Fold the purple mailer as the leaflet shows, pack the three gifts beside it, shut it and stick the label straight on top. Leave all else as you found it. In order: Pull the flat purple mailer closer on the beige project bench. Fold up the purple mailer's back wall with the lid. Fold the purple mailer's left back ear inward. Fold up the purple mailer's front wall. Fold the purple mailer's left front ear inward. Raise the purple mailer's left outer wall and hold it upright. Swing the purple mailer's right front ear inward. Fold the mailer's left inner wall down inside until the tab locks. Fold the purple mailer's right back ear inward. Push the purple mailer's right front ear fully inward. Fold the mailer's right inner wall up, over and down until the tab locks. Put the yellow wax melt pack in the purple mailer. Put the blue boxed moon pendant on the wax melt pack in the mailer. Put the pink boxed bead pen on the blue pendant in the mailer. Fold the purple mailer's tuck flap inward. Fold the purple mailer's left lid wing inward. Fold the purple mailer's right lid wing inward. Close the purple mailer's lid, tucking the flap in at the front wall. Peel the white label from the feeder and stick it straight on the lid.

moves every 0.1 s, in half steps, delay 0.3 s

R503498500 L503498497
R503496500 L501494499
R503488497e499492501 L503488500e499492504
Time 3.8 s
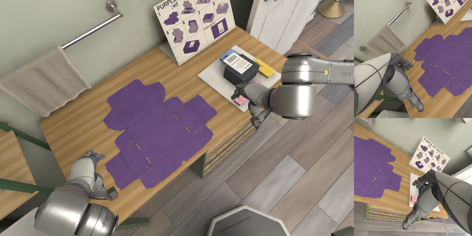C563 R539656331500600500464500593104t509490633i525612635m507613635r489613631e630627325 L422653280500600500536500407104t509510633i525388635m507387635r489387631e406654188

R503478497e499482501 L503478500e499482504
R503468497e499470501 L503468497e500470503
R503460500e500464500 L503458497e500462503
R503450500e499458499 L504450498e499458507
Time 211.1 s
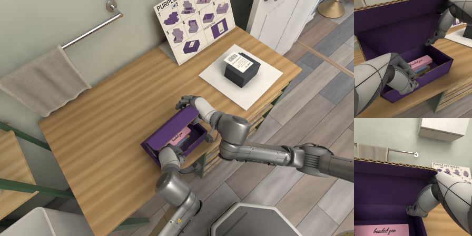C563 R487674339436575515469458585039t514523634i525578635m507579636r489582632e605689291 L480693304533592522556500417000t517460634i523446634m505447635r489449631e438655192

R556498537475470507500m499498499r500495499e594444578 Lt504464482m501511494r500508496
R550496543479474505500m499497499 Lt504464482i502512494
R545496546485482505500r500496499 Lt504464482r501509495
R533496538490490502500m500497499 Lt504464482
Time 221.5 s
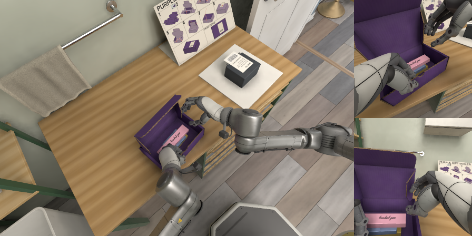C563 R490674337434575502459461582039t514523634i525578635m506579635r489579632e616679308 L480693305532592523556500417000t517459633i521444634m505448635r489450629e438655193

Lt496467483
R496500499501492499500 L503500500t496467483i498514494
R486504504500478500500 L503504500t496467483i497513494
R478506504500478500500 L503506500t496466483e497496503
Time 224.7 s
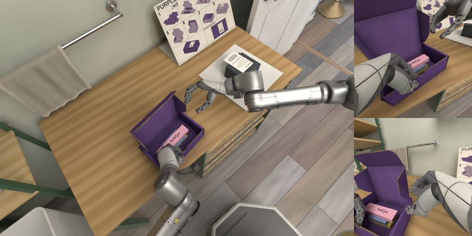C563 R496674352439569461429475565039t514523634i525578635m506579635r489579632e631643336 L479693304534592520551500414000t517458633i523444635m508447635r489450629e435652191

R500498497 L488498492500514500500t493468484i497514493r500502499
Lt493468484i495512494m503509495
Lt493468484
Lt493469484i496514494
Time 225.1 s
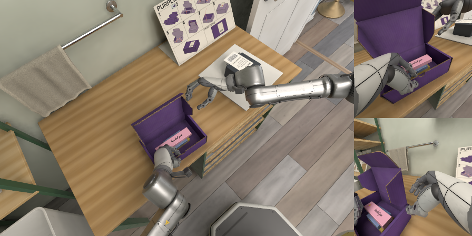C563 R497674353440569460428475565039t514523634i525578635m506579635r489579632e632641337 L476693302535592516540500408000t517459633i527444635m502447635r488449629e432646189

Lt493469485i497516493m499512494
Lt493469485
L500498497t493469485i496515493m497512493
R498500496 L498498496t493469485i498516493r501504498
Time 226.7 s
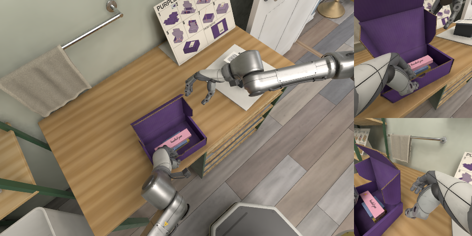C563 R500668357469590469417491556060t512513634i525589635m506590635r489590632e625616346 L476692301535592517544500410001t517462633i521443634m507445635r489447630e432647188

R484464518522446482500 L501494496500492500500t498511501i501488501m500489500r500487500
R476468511519444485500 L503494494500492500500t498512501i502486501m500485501r500484501
R469472501518442486500 L504488496500492500500t498511501i502486501m500485500r500483502
R457474488518442486500 L503468497t498510500i502487500m499487500r500485501
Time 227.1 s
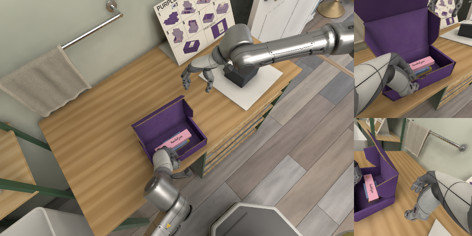C563 R499660363496598480403502526064t512511634i525591635m506591635r489592631e612600348 L476691301534592519549500413014t516467633i521436635m507437635r489439630e433649188

R446476476519444485500 L497446494t498511500i502488500m499488500r500487501e482468505
R436478466521446486500 L474440484501500499500t498511500i501488500m499489500r500488500e472450486
R432480459519450488500 L446446473504500496500t498511500i501489500m500489500r500489500e468442458
R430486452514464491500 L420462463505500491500t499509500i500490500m500490500r500490500
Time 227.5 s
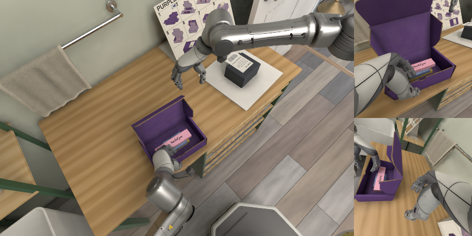C563 R492655362512599493402511486064t512511634i525591635m506591635r489592631e595597348 L476685300533592520552500415045t513481634i524419635m507420636r489419631e432647188

R431490448508478494500e408490468 L405476459505500491500t499505500i500495500
R432494447 L402490474504494490500t500501500
R438496452 L410500492502488489500
R462500471501500501500 L430512515499482489500
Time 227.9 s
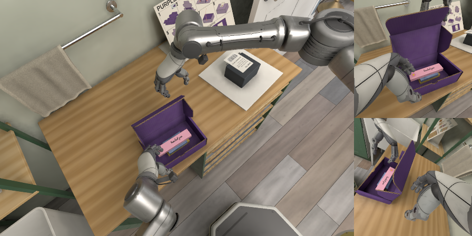C563 R477652354519598507410520462064t512511634i525591635m506591635r489592631e575594342 L461677294537590523552500415069t512492634i524407635m506407636r489406631e426635176

L453518533498478487500
L486522539497482492500
L510524533498488496500
L522524523
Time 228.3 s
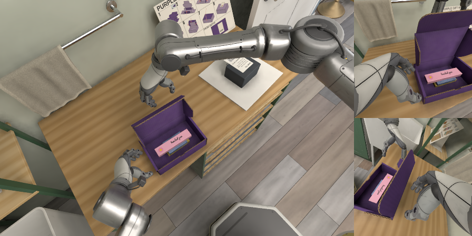C563 R468652347519598509410521461064t512511634i525591635m506591635r489592631e566594338 L445679296543586528561495421069t512492634i524407635m506406636r489406631e426633173

R503498497500500500500 L522522515
R503498497 L515520508
L510520504
L507512501
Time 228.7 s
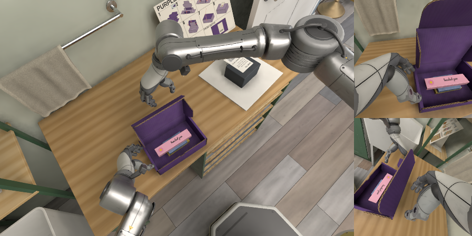C563 R468652347519598508410521461064t512511634i525591635m506591635r489592631e566594338 L448684302543585529565493425069t512492634i524407635m506406636r489406631e428639179

hold
hold
hold
hold
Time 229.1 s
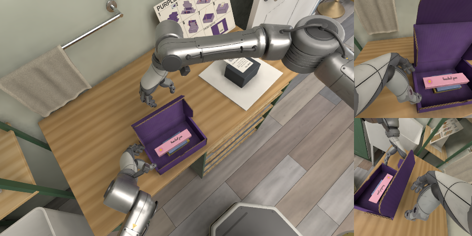C563 R468652347519598509410521461064t512511634i525591635m506591635r489592631e566594338 L448685302543585529565492425069t512492634i524407635m506406636r489406631e429640180

R504498501
R506498503 Lt500499500i501499500
hold
hold
hold
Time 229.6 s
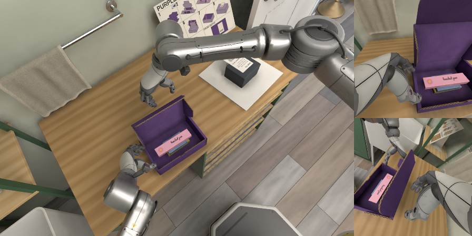C563 R468652348519598508410521461064t512511634i525591635m506591635r489592631e566594338 L448685302543585529565492425070t512492634i525407635m506406636r489406631e429640180

R512498484500502500500 Li500499500
R520498466501504496500
R522496458504510490500
R518496457505516486500 Li500498500
R512496457505522483500e487474491
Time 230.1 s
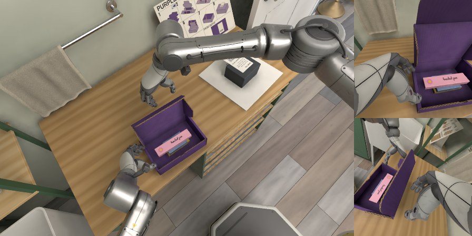C563 R470652345519598508410521462064t512511634i525591635m506591635r489592631e569594340 L448685302543585529565492425070t512492634i525407635m506406636r489406631e429640180

R509496457503528484500e483474490 Lt500498500
R508498456503534484500e480474487
R506504454502538486500
R503504455501540487500
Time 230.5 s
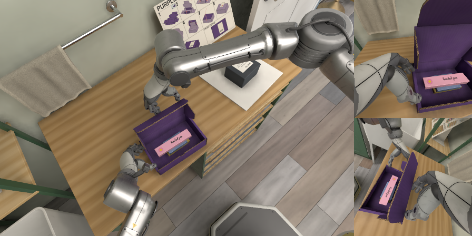C563 R473652337531595508409532474064t512511634i525591635m506591635r489592631e567588339 L448685302543585529565492425070t512492634i525407635m506406636r489406631e429640180

R502506456501542490500
R502508459500544494500i501501501
R501512457499548499500 Lt500498501
R501516457499550501500
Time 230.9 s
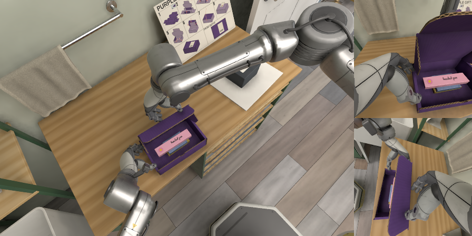C563 R474652327541591500409541500064t512511634i524591635m506591635r489592631e564585336 L448685302543585529565492425070t512492634i525406635m506406636r489406631e429640180

R499516459500550503500
R500518462503550506500e491498495
R500520462506552508500e491500495
R498522463508550512500i501499499e491502495 Li500500501
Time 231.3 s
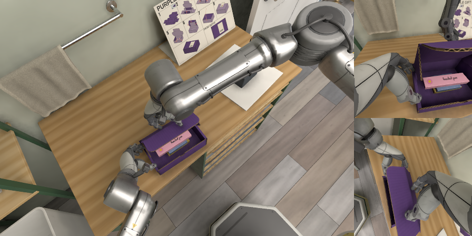C563 R473655318539591486415542531065t512511634i524592636m506591635r489592631e562584336 L448685302543585529565492425070t512492634i525406635m506406636r489406631e429640180

R498522466509548514500
R500522473512540514500i501499499 Lt500499500i500501500
R500522479515534513500i501499500 Lt500495500i500503500m500502500
R501522482516532515500 Lt500488499i500507499m500504499
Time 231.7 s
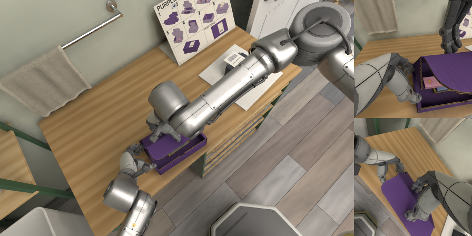C563 R472659310526594478429534562065t512510634i525592635m506591635r489592631e561584335 L448685302543585529565492425070t512492634i525405636m506406636r489406631e429640180

R501520484515530513500 Lt501483499i499510500m500505499
R502514489509520508500i499499500 Lt501485499i499508499m500503499
Ri499500500 Lt500490500i500503500m500499500
Lt500496500i500499500
